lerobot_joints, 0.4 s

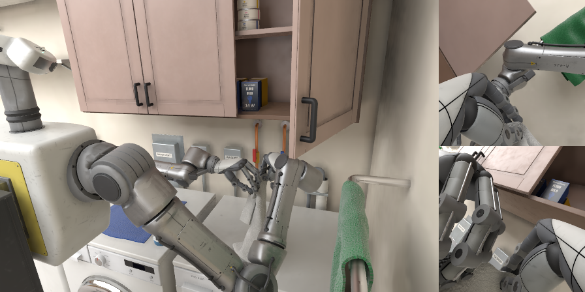R joints 7 38 27 112 94 -68 -37, 587 -413 321, 48 49 -73, 54 48 69, 1, tips 16 34 133, 23 51 135, 7 52 136, -11 51 131. L joints 68 2 -77 87 31 -13 36, 469 -405 318, -1 -67 -74, -5 74 -67, 4, tips 17 -41 134, 25 -60 137, 6 -63 136, -12 -61 131. Torso joints 888. Camera -328 -644 754, 87 38 -32, 39 -92 -5
{"right_j1.pos": 7.0, "right_j2.pos": 38.3, "right_j3.pos": 27.3, "right_j4.pos": 112.2, "right_j5.pos": 94.4, "right_j6.pos": -67.6, "right_j7.pos": -36.6, "right_grip.pos": 1, "right_thumb_x.pos": 16.0, "right_thumb_y.pos": 34.5, "right_thumb_z.pos": 133.0, "right_index_x.pos": 23.0, "right_index_y.pos": 51.4, "right_index_z.pos": 134.8, "right_middle_x.pos": 6.7, "right_middle_y.pos": 52.1, "right_middle_z.pos": 135.8, "right_ring_x.pos": -11.1, "right_ring_y.pos": 51.2, "right_ring_z.pos": 131.4, "left_j1.pos": 67.7, "left_j2.pos": 2.5, "left_j3.pos": -76.6, "left_j4.pos": 87.5, "left_j5.pos": 31.3, "left_j6.pos": -12.9, "left_j7.pos": 36.2, "left_grip.pos": 4, "left_thumb_x.pos": 17.1, "left_thumb_y.pos": -41.3, "left_thumb_z.pos": 133.7, "left_index_x.pos": 24.7, "left_index_y.pos": -60.3, "left_index_z.pos": 137.0, "left_middle_x.pos": 6.3, "left_middle_y.pos": -63.4, "left_middle_z.pos": 135.8, "left_ring_x.pos": -11.5, "left_ring_y.pos": -61.4, "left_ring_z.pos": 131.3, "t1.pos": 888.2}

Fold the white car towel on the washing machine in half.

{"right_j1.pos": 3.1, "right_j2.pos": 36.0, "right_j3.pos": 33.5, "right_j4.pos": 111.4, "right_j5.pos": 89.4, "right_j6.pos": -60.4, "right_j7.pos": -35.8, "right_grip.pos": 0, "right_thumb_x.pos": 16.7, "right_thumb_y.pos": 51.6, "right_thumb_z.pos": 127.3, "right_index_x.pos": 20.9, "right_index_y.pos": 38.8, "right_index_z.pos": 129.3, "right_middle_x.pos": 5.6, "right_middle_y.pos": 44.6, "right_middle_z.pos": 132.3, "right_ring_x.pos": -11.1, "right_ring_y.pos": 51.1, "right_ring_z.pos": 131.4, "left_j1.pos": 64.8, "left_j2.pos": -9.9, "left_j3.pos": -73.6, "left_j4.pos": 70.5, "left_j5.pos": 29.4, "left_j6.pos": -3.1, "left_j7.pos": 30.9, "left_grip.pos": 0, "left_thumb_x.pos": 19.1, "left_thumb_y.pos": -61.3, "left_thumb_z.pos": 125.7, "left_index_x.pos": 21.8, "left_index_y.pos": -43.8, "left_index_z.pos": 130.5, "left_middle_x.pos": 5.8, "left_middle_y.pos": -57.1, "left_middle_z.pos": 133.0, "left_ring_x.pos": -11.3, "left_ring_y.pos": -59.1, "left_ring_z.pos": 130.7, "t1.pos": 888.2}
